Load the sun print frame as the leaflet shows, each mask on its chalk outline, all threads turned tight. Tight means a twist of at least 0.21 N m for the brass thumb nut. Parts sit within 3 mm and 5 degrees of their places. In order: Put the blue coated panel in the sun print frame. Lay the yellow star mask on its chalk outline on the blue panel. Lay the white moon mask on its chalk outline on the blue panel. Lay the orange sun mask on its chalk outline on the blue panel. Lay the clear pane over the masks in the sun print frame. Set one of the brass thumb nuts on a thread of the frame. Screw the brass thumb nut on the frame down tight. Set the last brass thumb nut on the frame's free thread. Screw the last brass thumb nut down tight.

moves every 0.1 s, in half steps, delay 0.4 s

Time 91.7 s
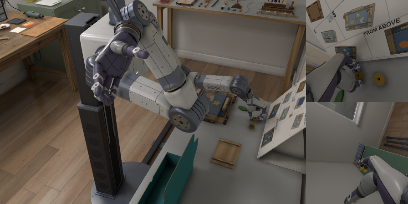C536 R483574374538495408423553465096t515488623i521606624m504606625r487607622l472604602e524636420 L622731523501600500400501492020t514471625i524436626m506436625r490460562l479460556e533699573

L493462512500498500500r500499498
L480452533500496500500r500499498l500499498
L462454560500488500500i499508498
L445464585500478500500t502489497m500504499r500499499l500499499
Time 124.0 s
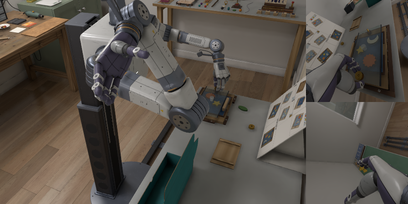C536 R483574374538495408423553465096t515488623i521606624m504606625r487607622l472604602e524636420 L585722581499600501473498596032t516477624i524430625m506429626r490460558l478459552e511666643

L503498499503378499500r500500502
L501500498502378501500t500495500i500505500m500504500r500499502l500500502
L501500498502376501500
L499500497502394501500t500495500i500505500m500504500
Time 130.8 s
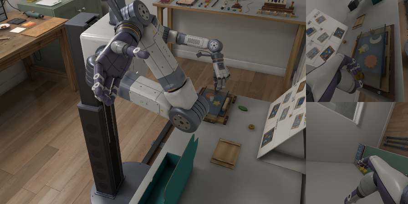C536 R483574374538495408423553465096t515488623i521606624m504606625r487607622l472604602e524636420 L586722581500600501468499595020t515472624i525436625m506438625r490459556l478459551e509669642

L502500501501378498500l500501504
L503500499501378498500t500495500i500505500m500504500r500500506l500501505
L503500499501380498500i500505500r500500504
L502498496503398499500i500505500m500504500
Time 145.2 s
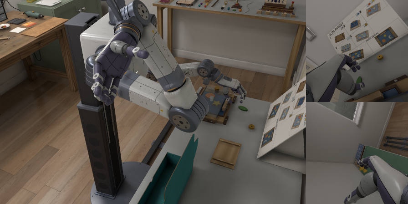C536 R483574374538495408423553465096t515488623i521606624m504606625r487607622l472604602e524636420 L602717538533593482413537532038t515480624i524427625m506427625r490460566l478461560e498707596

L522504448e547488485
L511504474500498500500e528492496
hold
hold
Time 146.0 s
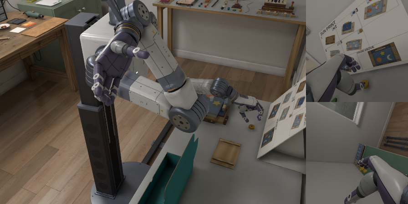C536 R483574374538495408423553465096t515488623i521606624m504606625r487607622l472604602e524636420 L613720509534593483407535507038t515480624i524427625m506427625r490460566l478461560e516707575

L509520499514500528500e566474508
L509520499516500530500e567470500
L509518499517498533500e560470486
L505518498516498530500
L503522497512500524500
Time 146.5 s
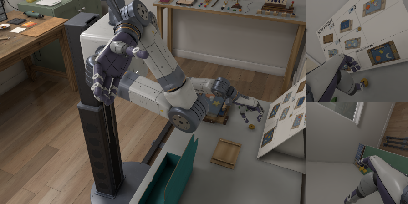C536 R483574374538495408423553465096t515488623i521606624m504606625r487607622l472604602e524636420 L613721509528595486405529508038t515480624i524427625m506427625r490460566l478461560e520705576

L503526499506500516500e523488492
L502528501503500508500e514492504
L501524503
hold
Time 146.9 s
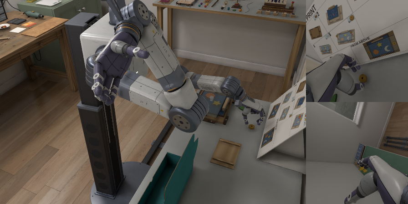C536 R483574374538495408423553465096t515488623i521606624m504606625r487607622l472604602e524636420 L614726510507600496401508509038t515480624i524427625m506427625r490460566l478461560e532700574

L498506499
hold
Lt500494500i500505500m500505500
hold
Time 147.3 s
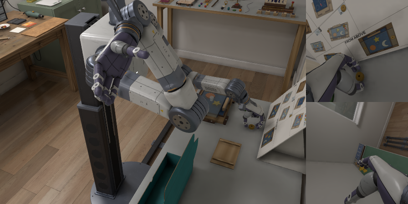C536 R483574374538495408423553465096t515488623i521606624m504606625r487607622l472604602e524636420 L614731510500600500400500510038t515480624i524427625m506427625r490460566l478461560e535698573

Lt500494500i500505500m500505500
Lt500495500i500505500m500505500
Lt500496500i500505500m500505500
Lt500495500i500505500m500505500
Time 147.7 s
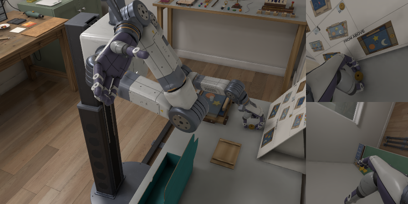C536 R483574374538495408423553465096t515488623i521606624m504606625r487607622l472604602e524636420 L614732510500600500400500510037t515479625i524428625m506427625r490460566l478461560e534698573

Lt500500499i500506500m501500500
Lt500496498i499502499m500501499
Lt501491497i499503498m500503498r500500498l501499498
Lt501489498i499502499r500500497
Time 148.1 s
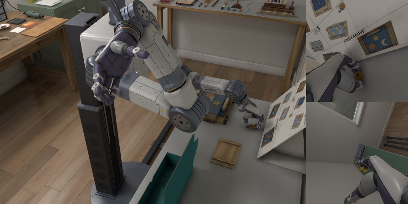C536 R483574374538495408423553465096t515488623i521606624m504606625r487607622l472604602e524636420 L614732510500600500400500510023t515472625i524434626m506434625r490460566l478461560e534698573

Lt501493499i500502499m500503499l501500497
Lr500500497l500500498
Lr500500497l500500498
Lr500500497l500500498
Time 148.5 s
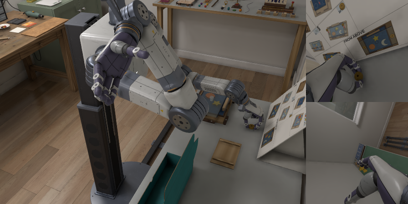C536 R483574374538495408423553465096t515488623i521606624m504606625r487607622l472604602e524636420 L614732510500600500400500510021t515472624i524437625m506435625r490460566l479461559e534698573

hold
L500496500t500494499r500499497l500499498
L500484500
L497468503
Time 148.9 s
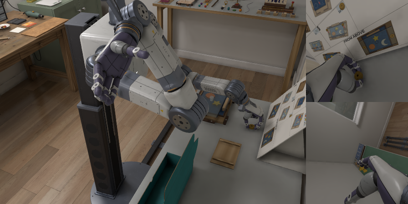C536 R483574374538495408423553465096t515488623i521606624m504606625r487607622l472604602e524636420 L614732510500600500400500510021t515471624i524436625m506434625r490460562l479460556e534698573

L476454512r499499499l500499498
L449450524500498500500
L417456537502494501500
L396466547502492501500t500492498i499504500m500505499r500499499
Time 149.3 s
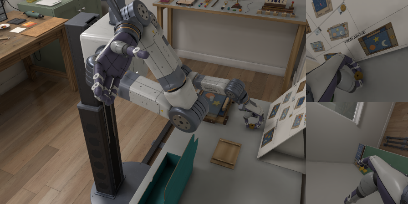C536 R483574374538495408423553465096t515488623i521606624m504606625r487607622l472604602e524636420 L614730510500600500400500510021t515471624i524436625m506434625r490459559l478459554e535698573

L383472551502492501500i499504499
L381474552502490501500t500491497m500505498r500499498l500500499e436520555
L381474550499490502500t501490498i499505499m499506498
L383476551501490503500r500499499
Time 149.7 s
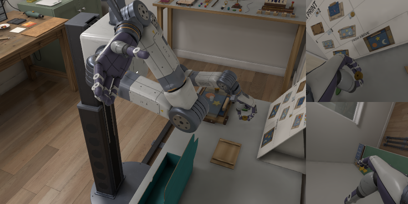C536 R483574374538495408423553465096t515488623i521606624m504606625r487607622l472604602e524636420 L602720515500600500400500507021t515471624i524436625m506434625r490459558l478459552e531700578

L391482548501492503500
L402492542502494501500
L434512529
L463528515
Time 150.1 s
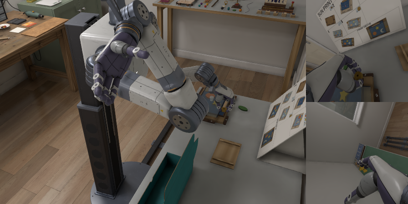C536 R483574374538495408423553465096t515488623i521606624m504606625r487607622l472604602e524636420 L579715525501600500400501501020t515471624i524437625m506435625r490458556l478459551e518704589

L489526506
L497512501
hold
hold
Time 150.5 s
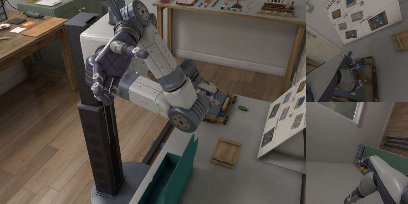C536 R483574374538495408423553465096t515488623i521606624m504606625r487607622l472604602e524636420 L562715533501600500400501497020t515471625i523437626m506435625r490457556l478459551e505705597

Lt500490497
L501502498
L501506498499500502500
L501510498
L500510500e500498506
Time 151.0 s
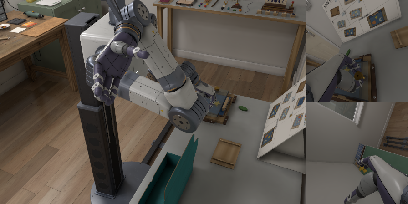C536 R483574374538495408423553465096t515488623i521606624m504606625r487607622l472604602e524636420 L562717533500600501400500497020t515471625i523437626m506435625r490457556l478459551e502705599

L498512499e499498508
L500512500
L500512500
L500510500
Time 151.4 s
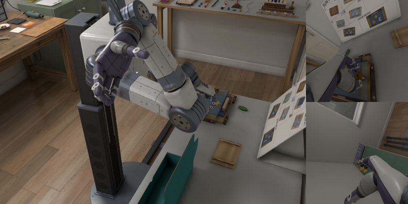C536 R483574374538495408423553465096t515488623i521606624m504606625r487607622l472604602e524636420 L562718533500600500400500497020t515471624i523437626m506435625r490457556l478459551e502705599

L500510500
L500510500
L500508500
hold
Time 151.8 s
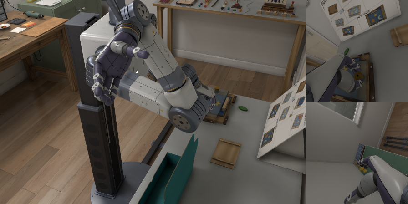C536 R483574374538495408423553465096t515488623i521606624m504606625r487607622l472604602e524636420 L562721533499600500400499497020t515471624i523437626m506435625r490457556l478459551e502705600

L500500500
hold
hold
hold
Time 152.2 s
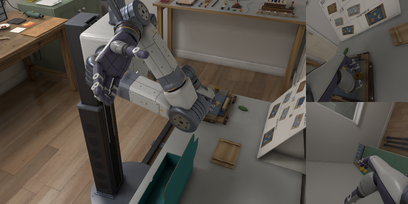C536 R483574374538495408423553465096t515488623i521606624m504606625r487607622l472604602e524636420 L562722533500600500400500497019t515471624i523437626m506435625r490457556l478459551e501705600

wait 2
L500500500500546500500t500488497i499506498m501507498
L499500502500592500500t500483495i499508497m500509497
L498500504498618499500t501482494i499508497e560406642
L499500502498622499500t501481494m500510496
L499500502498622499500
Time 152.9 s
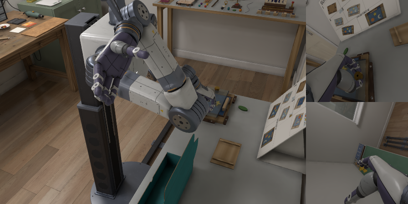C536 R483574374538495408423553465096t515488623i521606624m504606625r487607622l472604602e524636420 L562722532500600500400500499019t514471624i523437626m506435625r490457556l478459551e501705600

L501500503499620502500
L501500503499616502500e582416532
L503500503499614502500
L504500502497614501500
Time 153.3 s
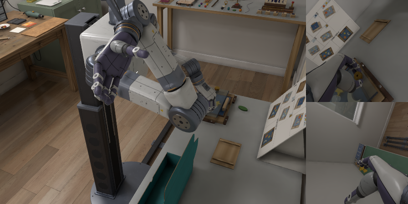C536 R483574374538495408423553465096t515488623i521606624m504606625r487607622l472604602e524636420 L561722533501600501430500571018t514470624i524438625m506435625r490457556l478459551e512690623

L504500502499618502500e565504449
L504500502499620502500
L504500500499624502500
L503500499500624500500
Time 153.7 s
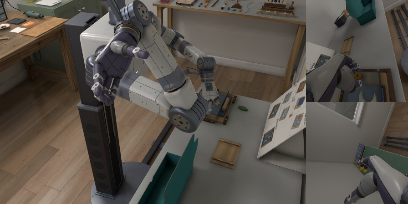C536 R483574374538495408423553465096t515488623i521606624m504606625r487607622l472604602e524636420 L561722533501600501501499600018t515470624i524438625m507435625r490457556l478459551e528673631

L503498499500620500500
L503498499502586501500
Lt500485496i499507498m499509497
L501500498502474501500t500494499i500503500m500504499
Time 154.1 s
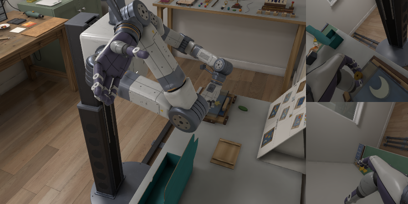C536 R483574374538495408423553465096t515488623i521606624m504606625r487607622l472604602e524636420 L562722534500600500574500567019t515470624i524437625m507435625r490457556l478459551e541674619

L500500500500420500500t500501500i500499500m500499500
L500500500500388500500t500503500i500497500m500497500
L500500500500380500500t500504500i499495500m500496500
L501500498500380500500t500507500i499493500m500495500r500502503l500500502
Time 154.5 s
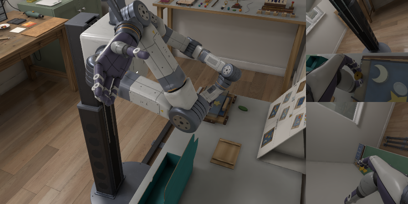C536 R483574374538495408423553465096t515488623i521606624m504606625r487607622l472604602e524636420 L562722533500600500596500527019t515470624i524437625m506435625r490457556l478459551e550675607

L501500498498378499500t500505500i499493500r500503504l500501503
L498500499498380499500i500496500r500502506l501502506e426504553
L496500498498384499500e406548522
L496500498499384497500i500501500m500501499l500500503e398576490
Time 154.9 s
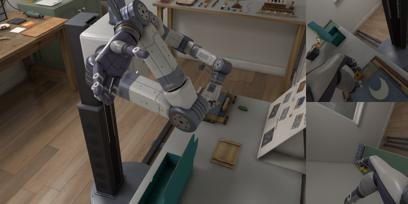C536 R483574374538495408423553465096t515488623i521606624m504606625r487607622l472604602e524636420 L562722533500600501553500585026t515474624i524433625m507431626r490457556l478459551e540674620

L498500499501380498500i500501500r500500502l500500502
L501500498501378498500r500500502e403598431
L503500499501376498500t501497500i500502500m500502500r500500503l501501502
L500500500501376498500t501495500i500505500m500504500
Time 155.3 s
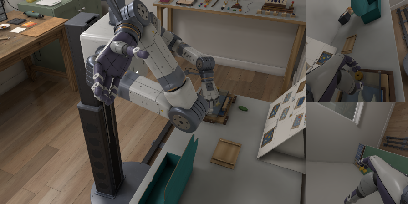C536 R483574374538495408423553465096t515488623i521606624m504606625r487607622l472604602e524636420 L562722533499600500475500597035t514478624i523428625m507428626r490460562l478461557e525676631

L500500500502378501500
L498500499502410501500t500496500i500505500m500504500
L499500497502454501500t500496500i500505500m500504500
L498502499t500496500i500505500m500504500
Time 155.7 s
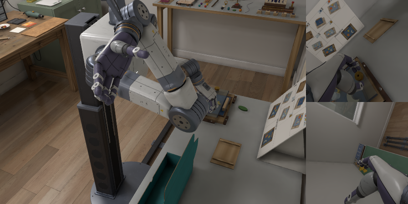C536 R483574374538495408423553465096t515488623i521606624m504606625r487607622l472604602e524636420 L562722533500600499411501546032t515477624i523430625m507430625r490460565l478461559e506695619

Lt500499500i500501500m499500500
Lt501491498i499504499m499503499r500500499l500500499
L500502500502514501500t501485495i499507497m499506497r500500497l501500497
L500502500502556501500
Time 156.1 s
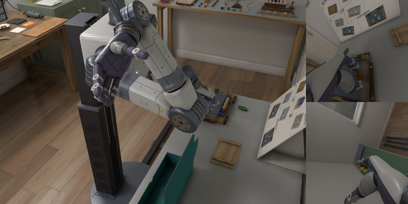C536 R483574373538495408423553465096t515488623i521606624m504606625r487607622l472604602e524636420 L562722533500600499400500497023t515473625i524435626m507434625r490460566l479461559e496706598

L500502500500596500500t501489497m500505498r500500497e549442620
L501500503500616500500t501488497r500500497l501499497
L499500502500622500500t501487496m500506498
L500500500500622500500t501485495i499508498r500500497
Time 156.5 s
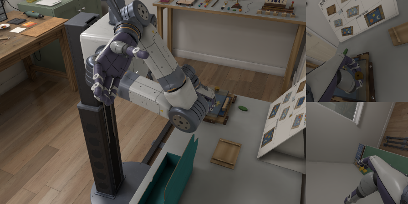C536 R483574374538495408423553465096t515488623i521606624m504606625r487607622l472604602e524636420 L562722533500600500400500504020t515470624i524436625m506435625r490460564l479461557e496706598

L500500500497622501500t500484495m500507498r500499497l500500498
L502500501497618501500l500500498e589422531
L502500501499616502500i498508498r500499497
L501500498499618502500l500499499
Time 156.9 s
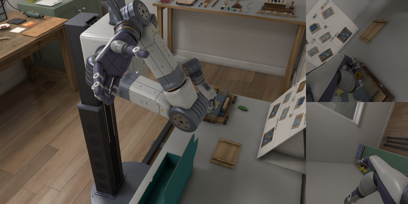C536 R483574374538495408423553465096t515488623i521606624m504606625r487607622l472604602e524636420 L562722533501600501432499574019t516470624i524436625m505435624r490460560l479460554e509692621

L501500498499622502500e571502443
L501500498499624502500
L499500497500624500500t500485495m501507497r499499499l500499499
L499500497502624501500
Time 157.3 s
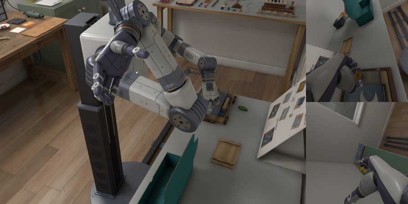C536 R483574374538495408423553465096t515488623i521606624m504606625r487607622l472604602e524636420 L562722533501600501506499600019t516470624i524436625m505435625r490459557l479460552e526676630

L499498497502614501500
L500498500502572501500
L498498499502520501500t499489497i499505498m500505498r500499500
L498500499500456500500t499497499i500502499m500501499r500499500
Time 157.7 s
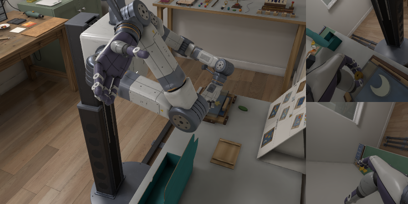C536 R483574374538495408423553465096t515488623i521606624m504606625r487607622l472604602e524636420 L562722533501600499578500562019t516470624i524437625m506436625r490458556l478459551e540677617

L498500499500410500500t500501500i500499500m500499500r500501500
L500500500500386500500t500503500i500496500m500496500r500501500
L500500500500380500500t501505500i500493500m500495500l500500501
L500500500500378500500t501505500i499493500m500494500r500501502l500501501
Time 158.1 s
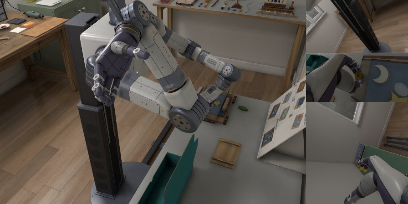C536 R483574374538495408423553465096t515488623i521606624m504606625r487607622l472604602e524636420 L562722533500600500595500530020t516471624i524437625m506436624r490458556l478459551e548677606

L499500502498378499500t500504500i500495500m500497500r500501506l501502505
L498500499498382499500m500499501l500501504e425506549
L498500499498384499500i500500501l500501503e411544517
L499500497499382497500i500501500r500500502l500500502e401574483
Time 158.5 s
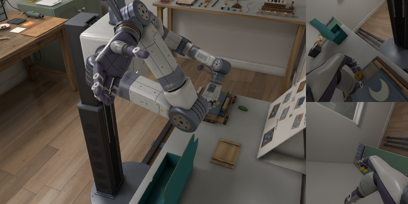C536 R483574374538495408423553465096t515488623i521606624m504606625r487607622l472604602e524636420 L562722533500600501548499588029t516475624i524432625m506431624r490458556l478459551e538677620

L500500500501380498500i500501500r500500502
L501500498501376498500r500500502l501500502
L502500501501376498500t500496501i500505500m500505500r500500503l501501503
L502500501501376498500
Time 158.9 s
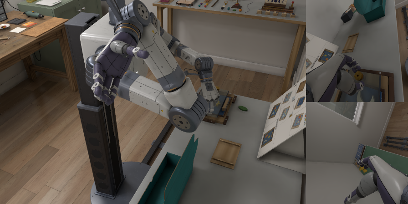C536 R483574374538495408423553465096t515488623i521606624m504606625r487607622l472604602e524636420 L562722533499600500469500595034t515478624i524428626m506429625r490459562l478460556e523679630

L500500500502384501500i500505500m500505500
L498500499502422501500t500495500i500505500m500505500
L498500499t499494500i500505500m500505500
L500500500503494499500t499494500i500503500m500501500
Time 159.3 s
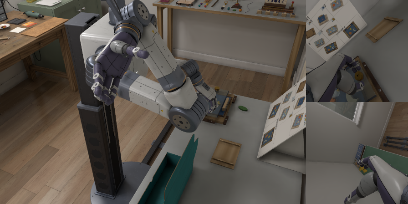C536 R483574374538495408423553465096t515488623i521606624m504606625r487607622l472604602e524636420 L562722533500600499409501541030t515477624i524431625m506431625r490460565l479461558e504697616

Lt500495498m500503498
Lt501488496i499505498m500506497r500500498l500499498
L500502500502524501500t502482494i498509497m500509496r500500497l501500497
L500502500502568501500t502481494i498510497
